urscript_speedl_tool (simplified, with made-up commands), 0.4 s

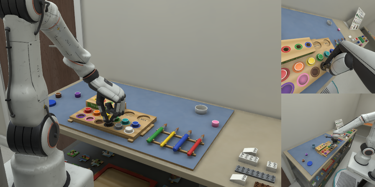R -124 616 1139, -9 100 0, 99 9 6, 0, tips 21 52 177, 23 77 178, 9 62 105, -14 57 94, -30 55 85. Base. Camera 677, 0 41 91, 100 -1 0

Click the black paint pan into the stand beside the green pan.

speedl(in_tool([-0.002, 0.003, 0.022, 0.00, 0.00, 0.00]), a=5)
rq_move(255)
set_thumb([-0.001, 0.006, 0.001])
set_index([0.000, 0.000, 0.000])
set_middle([0.000, 0.000, 0.003])
set_ring([-0.003, 0.000, -0.001])
set_little([0.000, 0.000, 0.000])
set_base([0.000, 0.000, 0.000])
